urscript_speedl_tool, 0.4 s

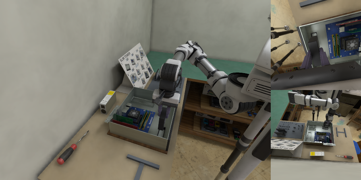R 134 480 501, 0 100 0, -94 0 35, 24. Base. Camera 623, 0 56 83, 100 0 0

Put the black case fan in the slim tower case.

speedl(in_tool([-0.001, -0.003, 0.101, 0.00, -0.01, 0.03]), a=5)
rq_move(255)
set_base([0.000, 0.000, 0.000])
